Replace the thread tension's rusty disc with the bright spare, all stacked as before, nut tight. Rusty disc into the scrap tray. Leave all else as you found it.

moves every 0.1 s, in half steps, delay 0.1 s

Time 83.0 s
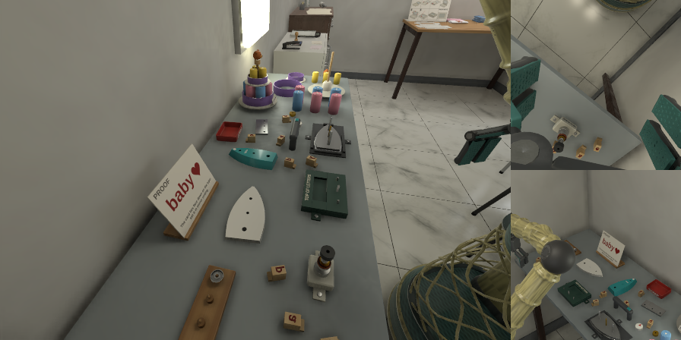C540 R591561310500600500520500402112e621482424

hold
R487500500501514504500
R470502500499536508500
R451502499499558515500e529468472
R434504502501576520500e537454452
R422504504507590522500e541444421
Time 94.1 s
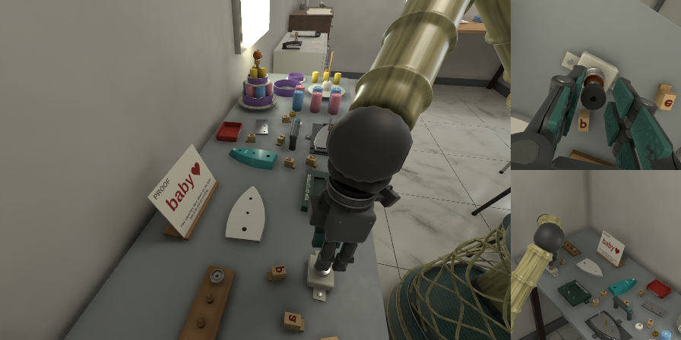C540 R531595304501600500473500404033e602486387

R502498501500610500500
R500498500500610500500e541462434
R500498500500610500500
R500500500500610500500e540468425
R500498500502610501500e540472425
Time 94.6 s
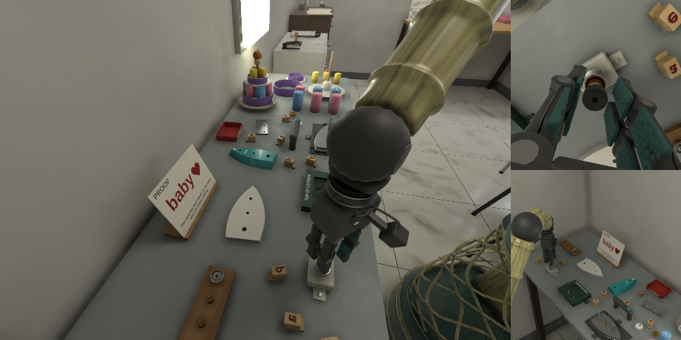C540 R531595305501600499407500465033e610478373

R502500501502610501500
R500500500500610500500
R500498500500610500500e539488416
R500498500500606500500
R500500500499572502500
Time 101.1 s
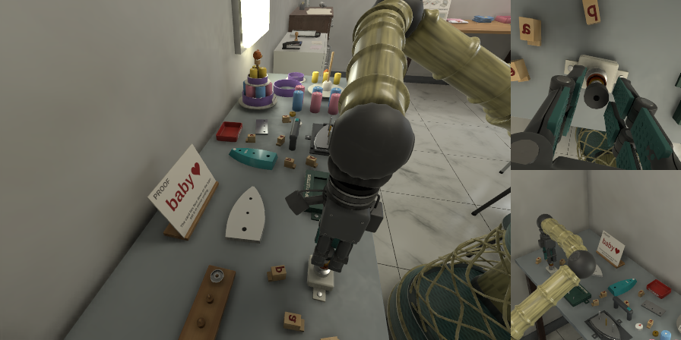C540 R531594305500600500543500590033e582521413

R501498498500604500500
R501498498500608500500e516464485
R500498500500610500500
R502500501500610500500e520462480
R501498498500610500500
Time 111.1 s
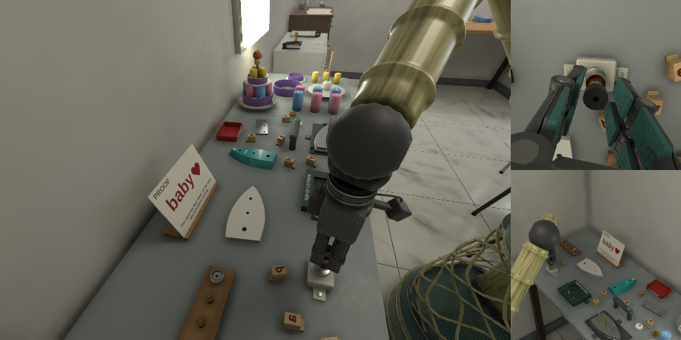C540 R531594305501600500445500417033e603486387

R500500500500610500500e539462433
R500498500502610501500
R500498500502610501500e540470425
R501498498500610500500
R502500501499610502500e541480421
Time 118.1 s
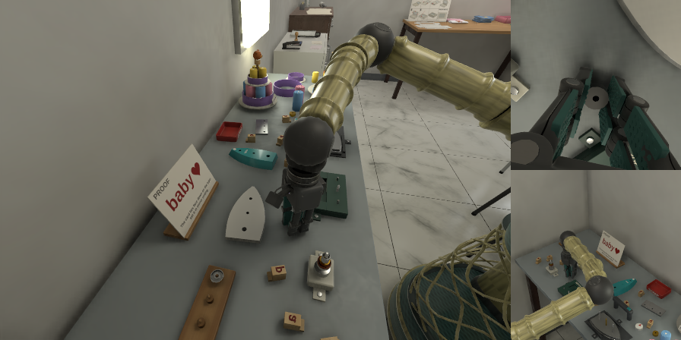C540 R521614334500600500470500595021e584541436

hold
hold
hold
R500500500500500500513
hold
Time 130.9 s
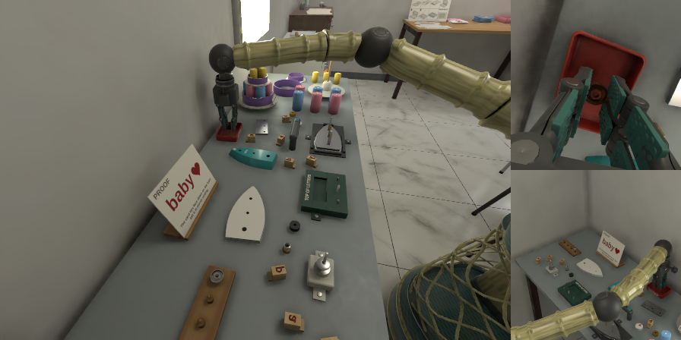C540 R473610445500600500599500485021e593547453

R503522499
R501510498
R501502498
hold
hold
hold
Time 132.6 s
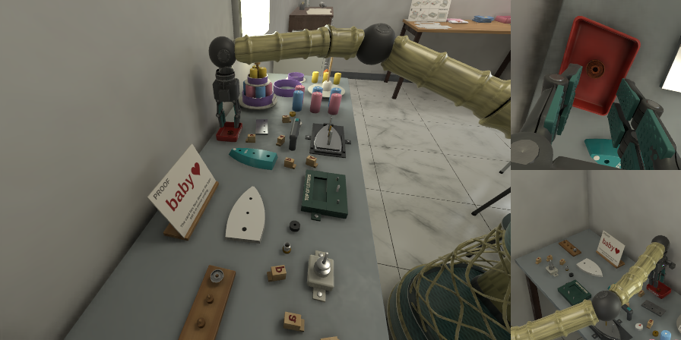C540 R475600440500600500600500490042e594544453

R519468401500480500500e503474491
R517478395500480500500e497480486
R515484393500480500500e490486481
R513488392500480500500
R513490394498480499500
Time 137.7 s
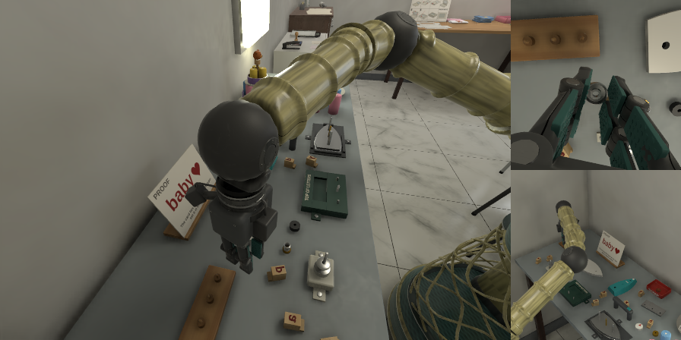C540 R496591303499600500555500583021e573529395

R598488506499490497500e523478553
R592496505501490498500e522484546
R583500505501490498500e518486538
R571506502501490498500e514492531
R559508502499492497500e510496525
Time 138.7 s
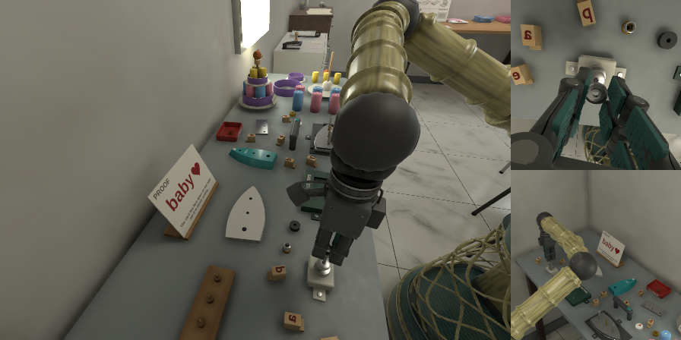C540 R531592305500600500540500591021e581523414

hold
R501502498
R501506498
R500510500
R500512500
R500512500
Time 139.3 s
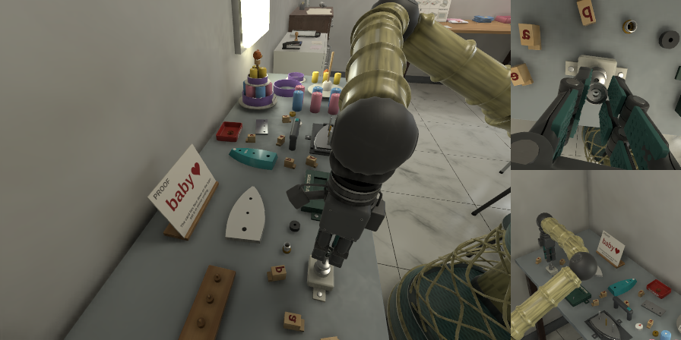C540 R531593305500600500541500591021e581524414

R501514498
R501512498
R500510500
hold
hold
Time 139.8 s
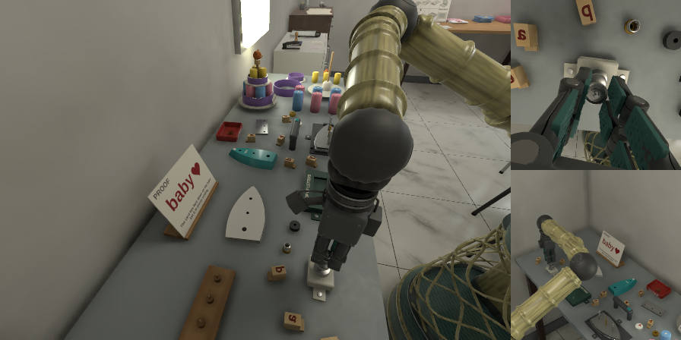C540 R531596305500600500541500591021e581524414

R500500500
R500496500
hold
R500500500
R500504500
R500506500
hold
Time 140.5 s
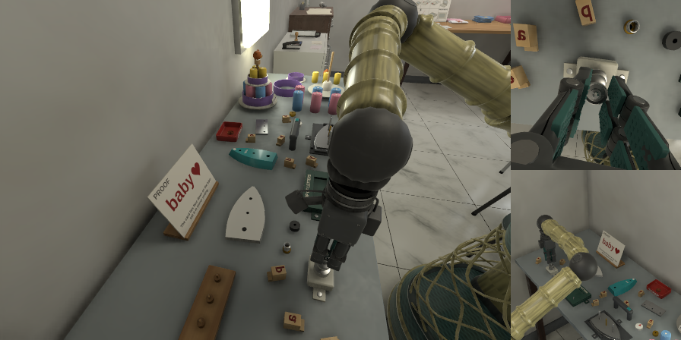C540 R531596305500600500541500591021e581524414

R501502498
hold
hold
R502512501
R502522501e494516504
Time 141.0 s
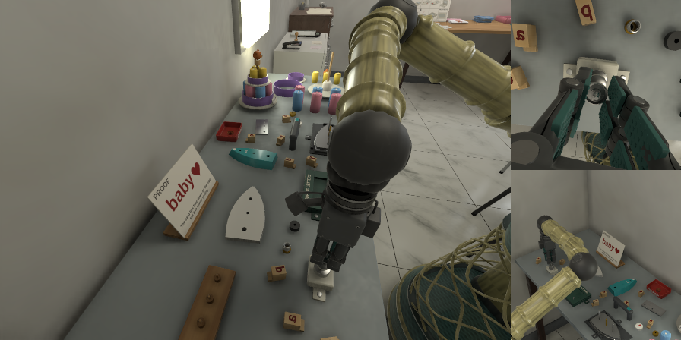C540 R531596305500600500541500591021e581524414

R500526500
R500520500
R501510498
hold
hold
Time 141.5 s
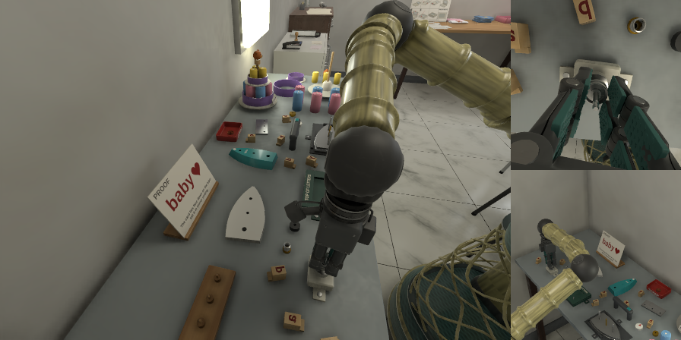C540 R531602305500600500541500591021e579527414

hold
R500500500500500500512
hold
hold
hold
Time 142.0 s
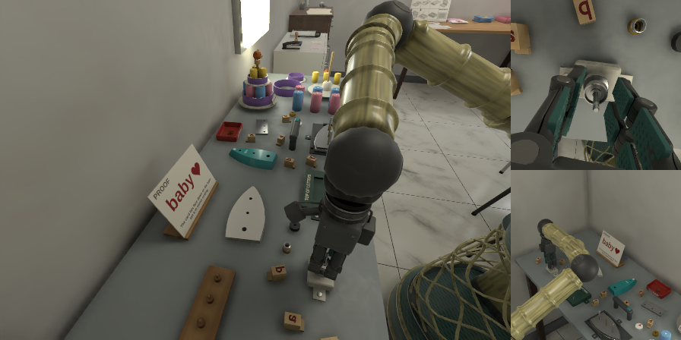C540 R531602305500600500541500591033e579527414

R503490499
R503476499
R500460500
R500446500
R485450512500500500505e508488507
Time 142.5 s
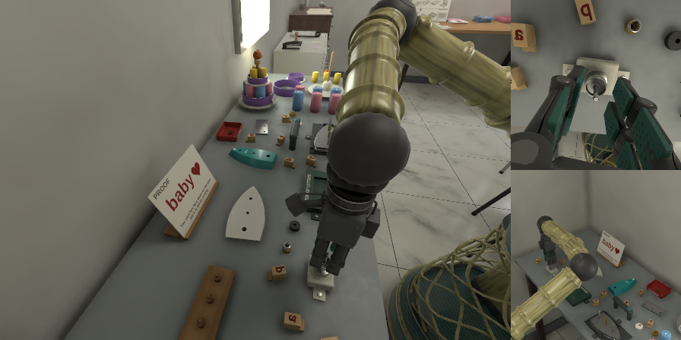C540 R531594305500600500540500591033e581523414

R459468536e504506518
R442498555e501518526
R442526555e497526525
R455544543e493530519
R468556531
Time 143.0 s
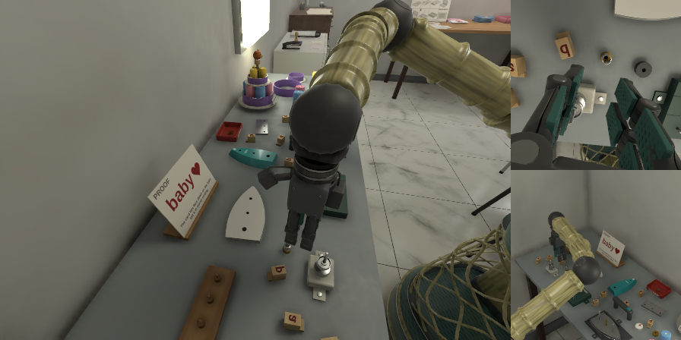C540 R519594316500600500541500591038e581527418

R481554517
R491548507
R497532503
R500514500
hold
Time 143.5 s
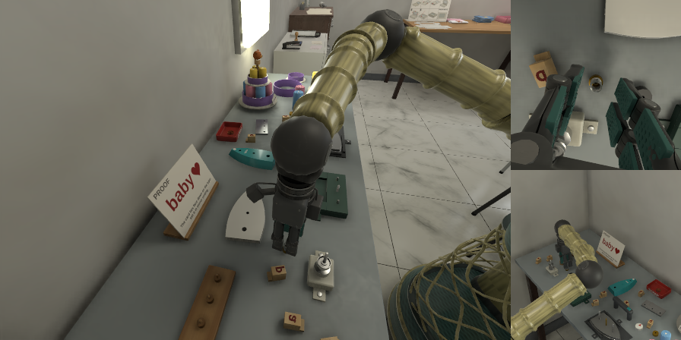C540 R515606320500600500541500591038e579532420

hold
hold
R500520500500500500490e495514502
R500540500e492522504
R500546500e493520502
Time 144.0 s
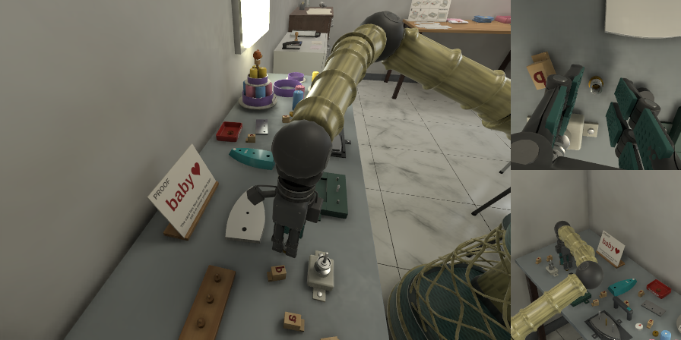C540 R515608320500600500541500591033e579533420

R500532500e496512501
R503514499
hold
hold
R500500500500500500472
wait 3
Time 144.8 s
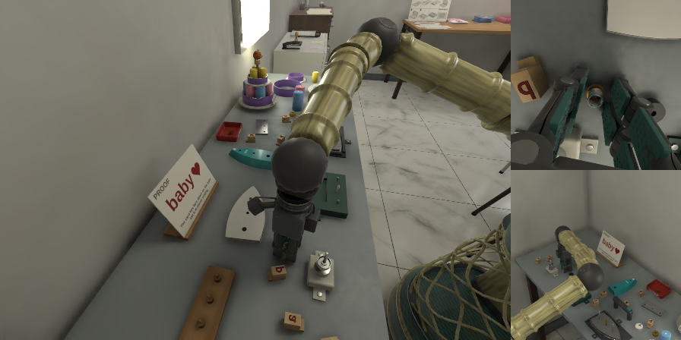C540 R515614320500600500541500591028e578536420

hold
hold
hold
hold
R501496498
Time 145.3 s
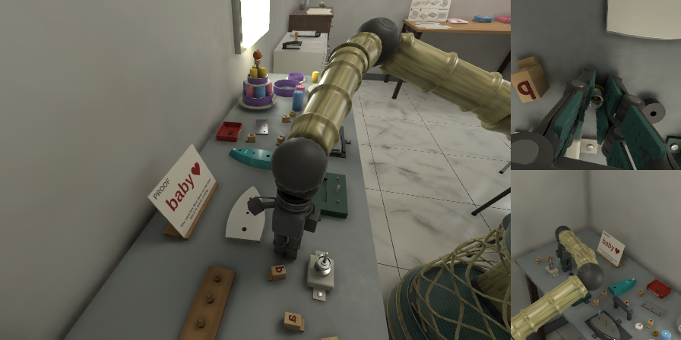C540 R515614320500600500541500591014e578536420

R501482498
R501464498
R503448499
R506440496e509478499
R514434486e510476497
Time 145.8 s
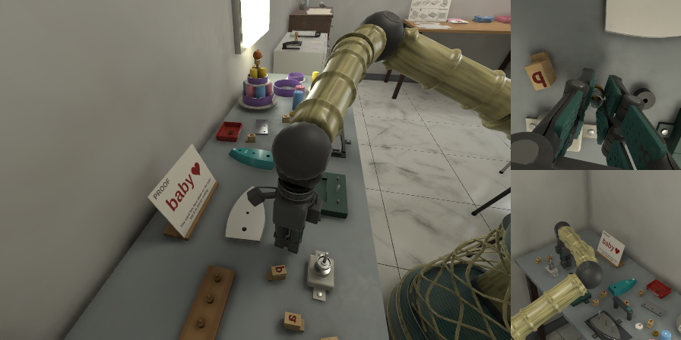C540 R516604319500600500541500591014e580532420

R523434478e510470491
R532440469e507470486
R538454465
R538472465
R536484466
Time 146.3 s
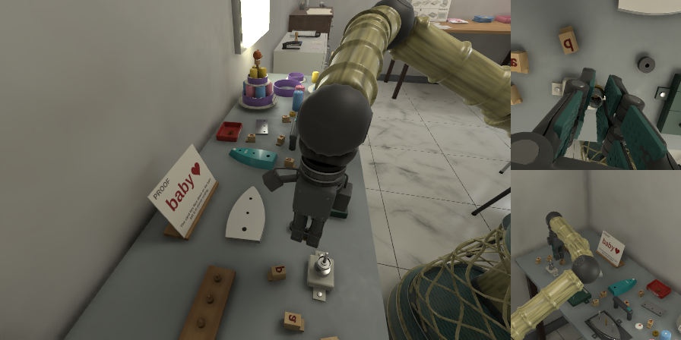C540 R523591312499600500541500591014e581526418

R532494469
R527500473
R519508482
R513510488e494508498
R506508494
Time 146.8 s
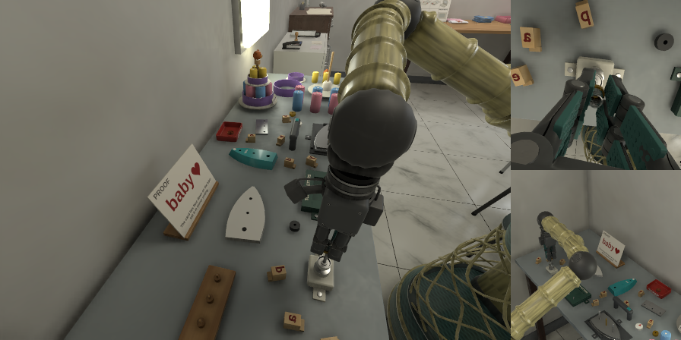C540 R531591305500600500540500591014e581523414

hold
hold
hold
R500502500
R500506500
R500510500
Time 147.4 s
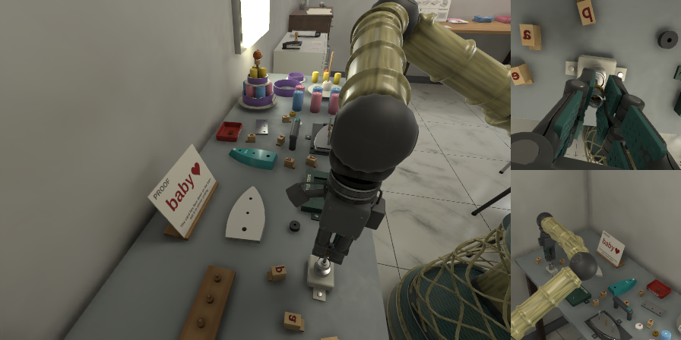C540 R531592305500600500540500591014e581524414

R500512500
R500514500
R501512498
R501512498
R500510500
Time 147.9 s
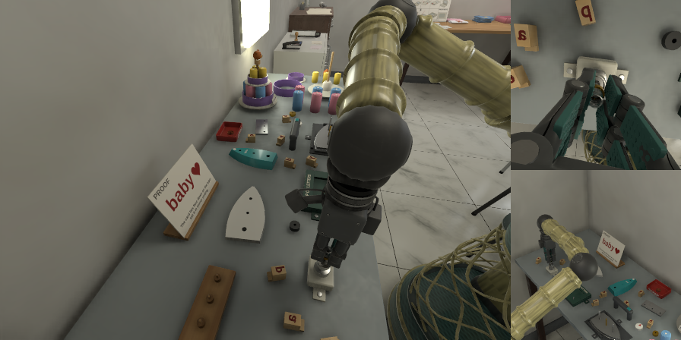C540 R531596305500600500541500591014e580525414

hold
hold
hold
R501508498
R501518498
R500520500
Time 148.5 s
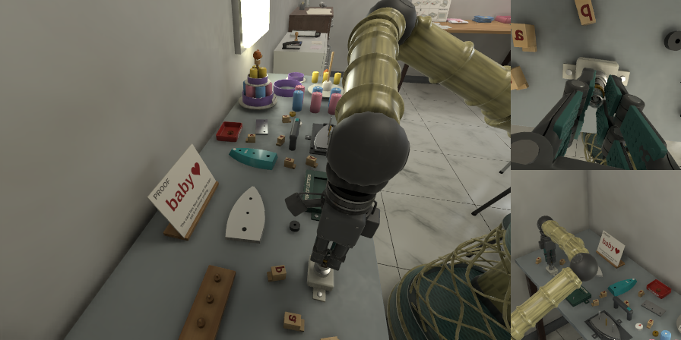C540 R531598305500600500541500591014e580525414

R500514500
R502508501
hold
hold
hold
R501498498500500500513
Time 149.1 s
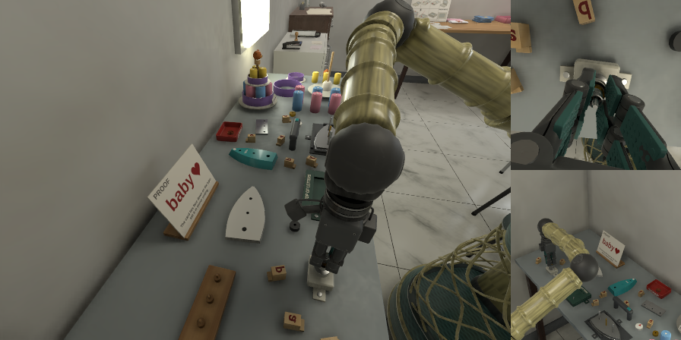C540 R531601305500600500541500591014e580526414

hold
hold
R500500500
R500492500
R500480500e503498503
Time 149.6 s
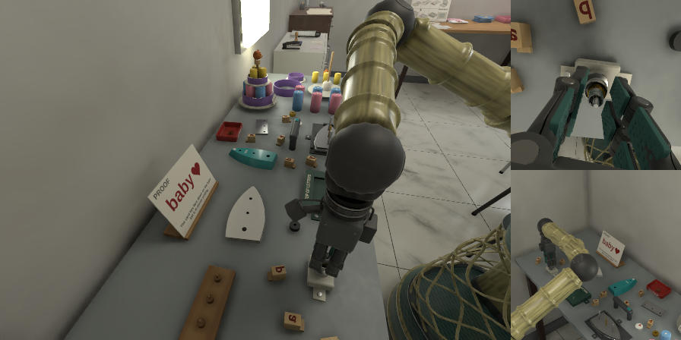C540 R531600305500600500541500591027e580526414

R500464500e504494501
R500454500
R494454517500490500511
R484466550500476500500
R476486578500466500500e515520559
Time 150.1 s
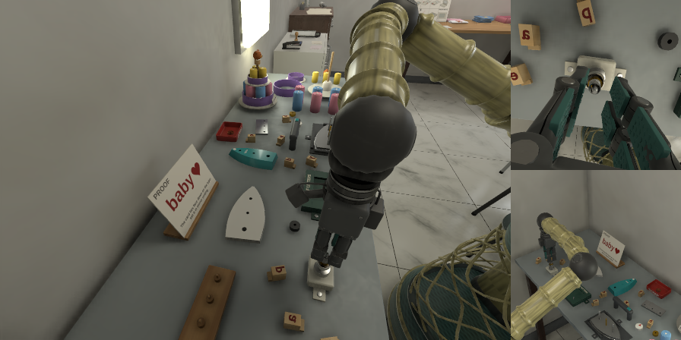C540 R530591307500600500538500593028e582523415

R473508586500462500500e513532564
R475526580500462500500e512536560
R479540571502462501500e509538552
R481550559502462501500
R487556542500462500500
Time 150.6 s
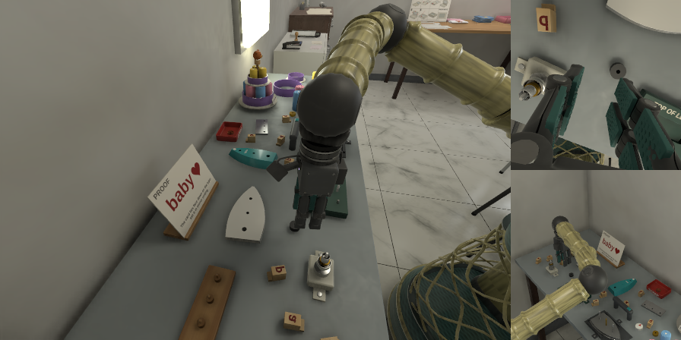C540 R523596329500600500501500600038e585533433

R494554523500462500500
R498544510502462501500
R499530504502472501500e494522504
R500514500500486500500
hold
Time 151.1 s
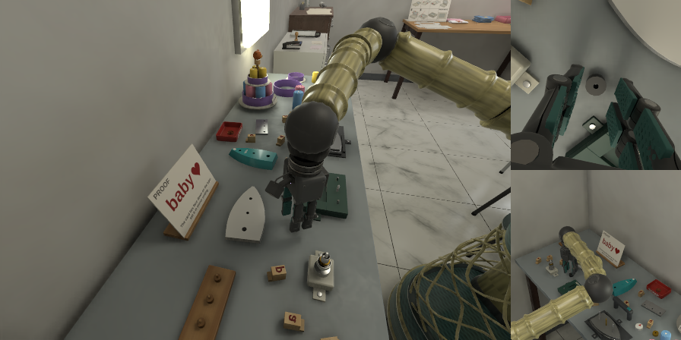C540 R521607334500600500470500596038e585540436

hold
hold
R500516500500500500496
R500532500
R501534498
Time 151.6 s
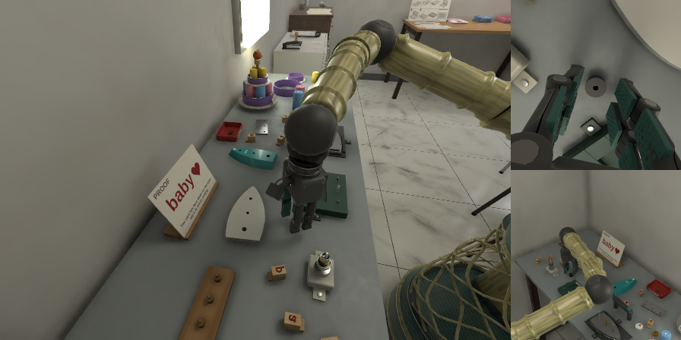C540 R521609334500600500470500595036e584540436

R501524498
R501510498
hold
hold
R500498500500500500466
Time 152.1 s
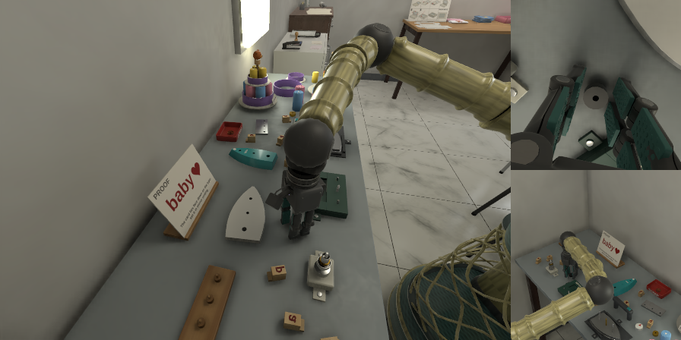C540 R521614334500600500470500595034e584542436

hold
hold
hold
R503490499
R503474499
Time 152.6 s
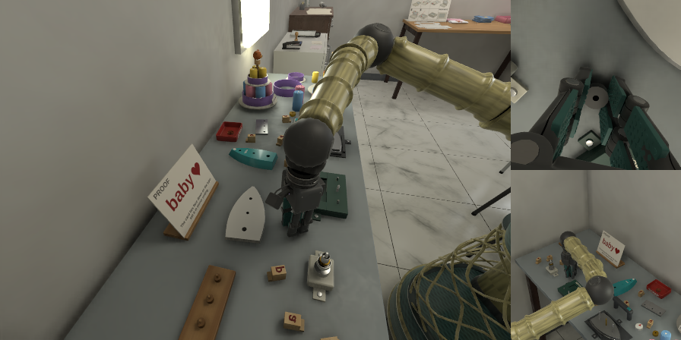C540 R521613334500600500470500595021e584541436

R502450494500492500500e503486497
R503428486500476500500e502480490
R510420467502466501500e497474478
R518422445502462501500
R523436425500462500500
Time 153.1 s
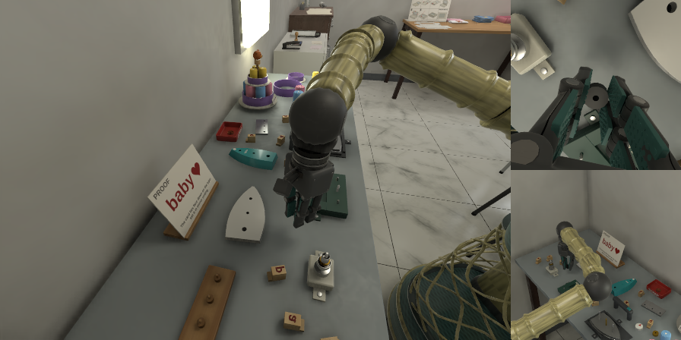C540 R524596328499600500449500586021e584535432

R526458416500462500500e480480444
R526478422500462500500e477490445
R523492432500462500500e479498452
R517504447500462500500
R512512462500462500500
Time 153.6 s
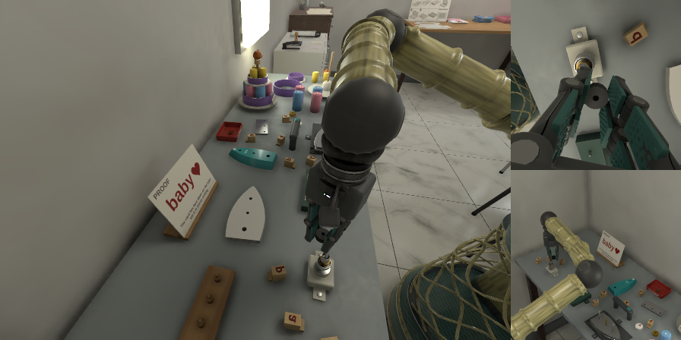C540 R530590309500600500424500565021e580532420

R506512477498472499500
hold
R501502498500498500500
hold
hold
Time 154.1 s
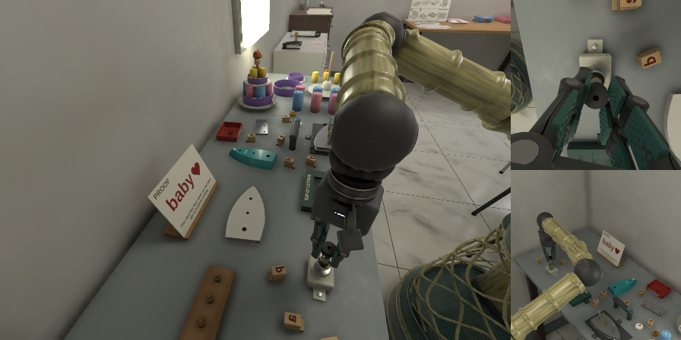C540 R531592305500600500415500552021e577533416

R502504501
R502508501
R500512500
R500512500
hold
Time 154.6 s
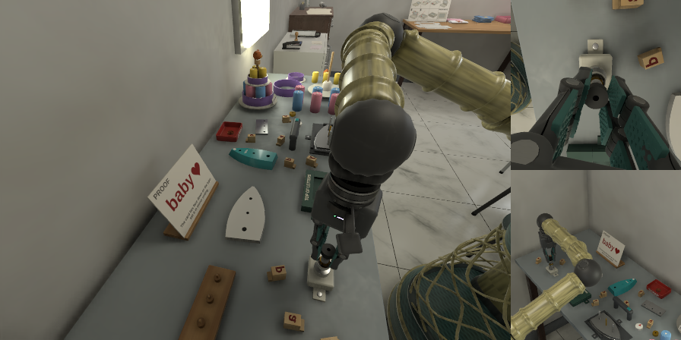C540 R531594305500600500415500552021e577534416

R500502500500506500500
R500502500500542500500e503494499
R500504500500584500500
R500504500500602500500e508478496
R500504500500606500500
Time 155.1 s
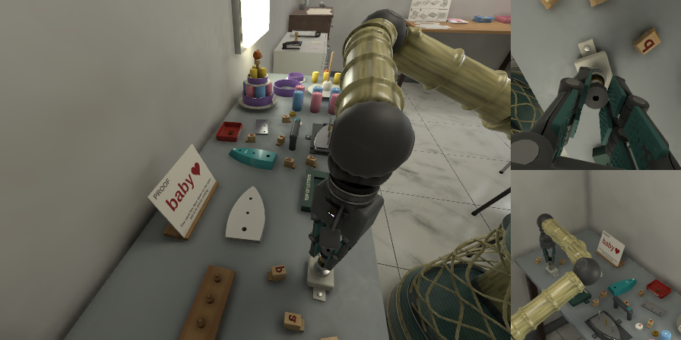C540 R531594305500600500451500587021e578530416

R500504500500606500500e511472493
R500504500500606500500
R501504498500606500500e511472493
R501504498500608500500
R501504498500606500500e513470492
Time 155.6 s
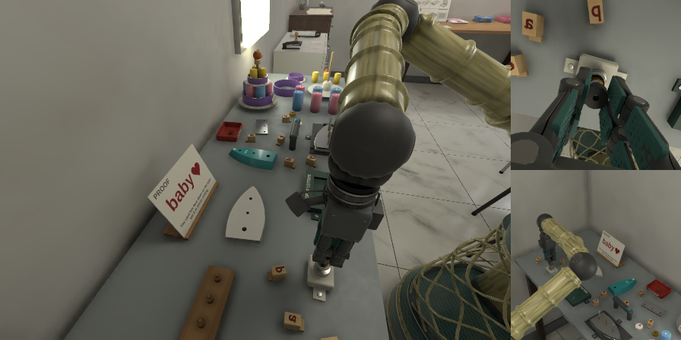C540 R531594305500600500545500589021e582522413

R501504498500606500500
R501504498500606500500e515466488
R501504498499606502500
R501504498500608500500e517464483
R501504498500610500500
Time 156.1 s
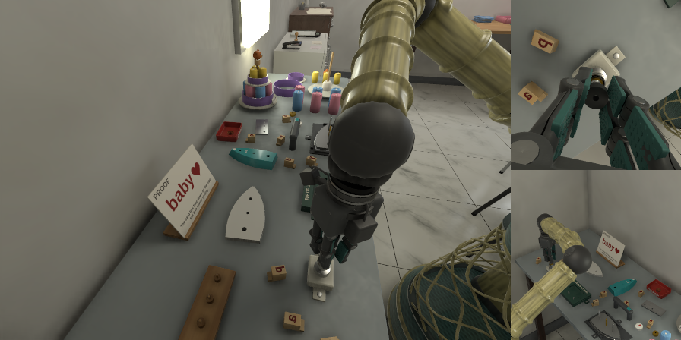C540 R531594305500600500599500511021e586513409

R501504498500610500500e521460478
R501504498500612500500e520460475
R501504498500612500500
R501504498500610500500e524456468
R501504498500610500500
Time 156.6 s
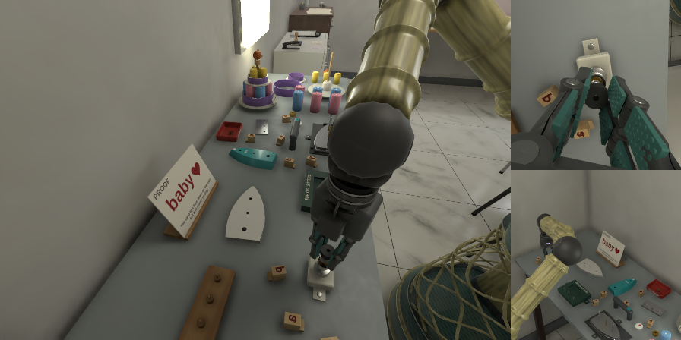C540 R531594305500600500568500427021e591503404

R501504498500612500500e526456463
R501504498500612500500
R501504498500612500500e532454454
R501504498500612500500
R501504498500610500500e535456445
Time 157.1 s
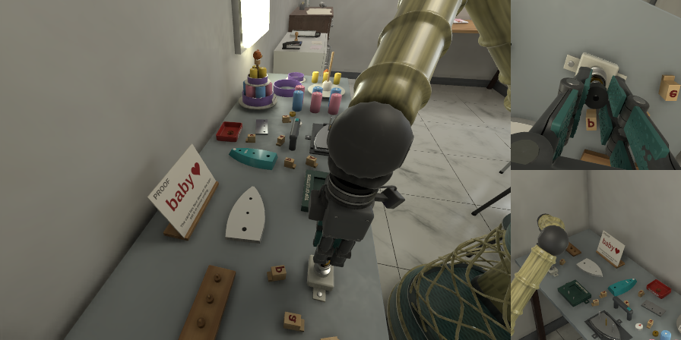C540 R531594305500600500472500404021e598491394

R501504498500610500500
R501504498500612500500e536458434
R501504498500612500500
R501504498500612500500e539466427
R501504498502612501500
